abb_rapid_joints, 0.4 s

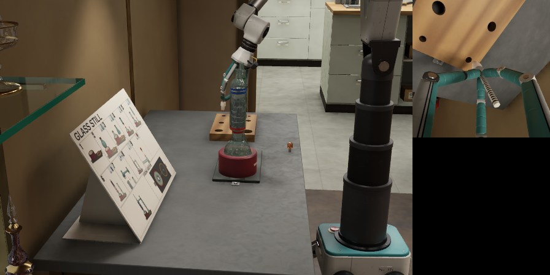R joints 91 62 -124 112 -130 47 -112, 501 -287 106, 42 1 -91, 91 3 42, 4, tips 0 -9 199, 7 4 199, -7 3 199. Torso joints 448. Base. Camera 488 1763 648, 4 -94 -33, -100 -4 -1
MoveAbsJ [91.5,62.3,-123.7,111.9,-130.5,47.2,-111.9], vmax, fine, tool0;
g_MoveTo 3.7;
Set_thumb [0.0,-8.8,198.7];
Set_index [7.4,4.0,199.2];
Set_middle [-6.8,3.4,199.1];
Set_torso [448.3];
Set_base [0.0,0.0,0.0];

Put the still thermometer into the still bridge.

MoveAbsJ [99.3,57.7,-119.5,118.9,-120.0,56.8,-115.3], vmax, fine, tool0;
g_MoveTo 0.0;
Set_thumb [0.0,-2.5,196.6];
Set_index [-2.5,-0.9,195.3];
Set_middle [2.8,-1.9,194.8];
